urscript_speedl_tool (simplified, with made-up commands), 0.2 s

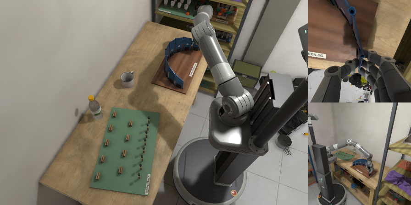R 326 1232 1362, 0 99 13, 20 -13 97, 0, tips 0 -11 175, 30 9 177, 0 9 177, -30 7 178. Base. Camera 1338, 0 83 55, 100 0 0

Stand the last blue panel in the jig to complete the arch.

speedl(in_tool([0.016, -0.004, 0.014, 0.03, -0.17, -0.02]), a=5)
rq_move(255)
set_thumb([0.000, 0.000, 0.000])
set_index([0.000, 0.000, 0.000])
set_middle([0.000, 0.000, 0.000])
set_ring([0.000, 0.000, 0.000])
set_base([-0.001, 0.000, 0.00])
